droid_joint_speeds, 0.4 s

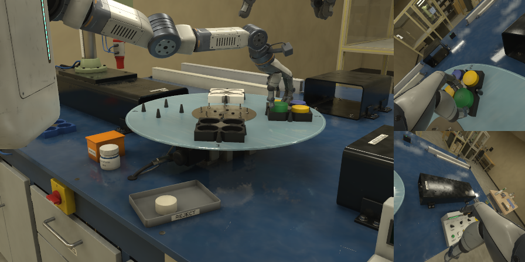R joints 112 12 -83 88 -104 93 -105, 474 41 455, 0 0 -100, 100 0 0, 96, tips 15 -12 123, 21 106 124, 4 106 125, -13 107 122, -28 104 102. L joints 60 39 -23 31 27 -55 20, 584 516 190, 1 1 -100, -78 -63 -1, 44, tips 15 -17 124, 24 -77 125, 6 -76 125, -10 -42 56, -22 -41 51. Torso joints 720. Camera 342 -561 460, 0 95 -32, 100 0 0

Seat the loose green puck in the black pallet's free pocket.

[0.00, 0.00, 0.00, 0.00, 0.00, 0.00, 0.00, 0.00, 0.000, 0.000, 0.000, 0.000, 0.000, 0.000, 0.000, 0.000, 0.000, 0.000, 0.000, 0.000, 0.000, 0.000, 0.000, -0.01, -0.03, 0.00, -0.08, 0.00, 0.07, -0.01, 0.69, 0.000, 0.000, 0.000, 0.000, 0.000, 0.000, 0.000, 0.000, 0.000, 0.000, 0.000, 0.000, 0.000, 0.000, 0.000, 0.000]
